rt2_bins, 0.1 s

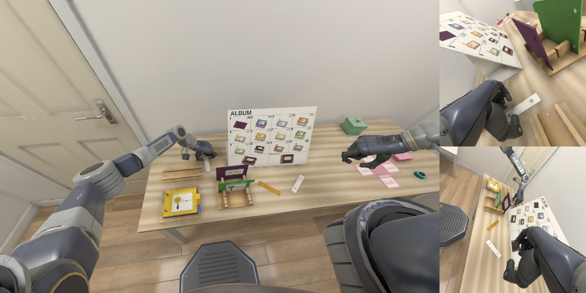R 324 -509 240, 0 0 -100, 49 87 0, 13, tips 17 27 107, 18 67 108, 6 43 74, -10 40 66, -21 39 60. L 563 3 18, 0 0 -100, -8 100 0, 19, tips 17 -23 107, 17 -70 107, 6 -44 74, -10 -40 66, -21 -39 60. Base. Camera 109 -12 675, 63 -8 -77, -13 -99 0

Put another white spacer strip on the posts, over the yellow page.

0 128 128 128 128 128 128 220 128 128 128 128 128 128 128 128 128 128 128 128 128 128 128 128 128 123 128 128 128 206 128 128 128 128 128 128 128 128 128 128 128 128 128 128 128 128 128 128
